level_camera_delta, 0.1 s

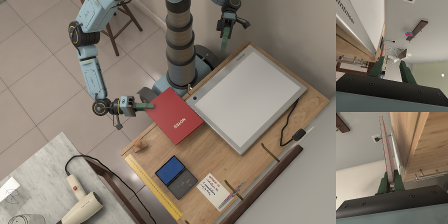R -144 997 419, 100 3 -4, -3 100 0, 13. L 166 941 673, -23 0 -97, -1 -100 0, 44. Camera 1055, -7 93 37, 100 8 0

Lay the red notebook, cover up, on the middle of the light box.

R523473517499504498487 L500500500500500500500
